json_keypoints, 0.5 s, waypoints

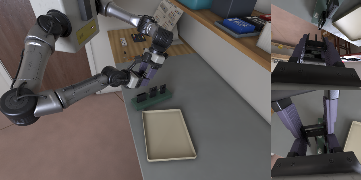R 469 -203 145, 55 68 -47, 78 -63 0, 49. L 483 -186 172, -30 -37 -88, 78 -63 0, 50. Camera 633 -827 642, -23 72 -66, 96 29 -2
{"right": {"points": [402.6, -285.0, 201.3, 442.2, -181.0, 144.7, 496.0, -224.7, 144.5]}, "left": {"points": [518.8, -142.1, 278.0, 510.0, -207.9, 172.1, 455.9, -164.1, 172.3]}}

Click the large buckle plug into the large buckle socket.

{"right": {"points": [402.6, -285.1, 201.3, 437.6, -177.3, 144.7, 500.6, -228.4, 144.5]}, "left": {"points": [519.1, -142.1, 278.2, 506.2, -204.5, 172.3, 460.4, -167.4, 172.4]}}
